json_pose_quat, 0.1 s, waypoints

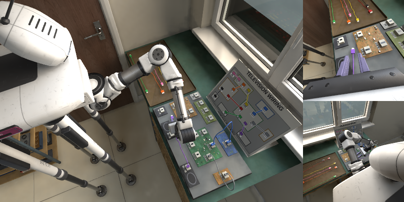R 572 -171 91, 8 71 -70, 99 -11 1, 27. Base. Camera 377 -591 1006, 11 54 -83, 93 -36 -11
{"arm": {"position": [0.572, -0.171, 0.091], "rotation": [0.255, -0.686, -0.617, -0.289], "gripper": 0.027}, "base": [0.000, 0.000, 0.000]}

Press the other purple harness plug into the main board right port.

{"arm": {"position": [0.570, -0.156, 0.085], "rotation": [0.250, -0.701, -0.599, -0.297]}}
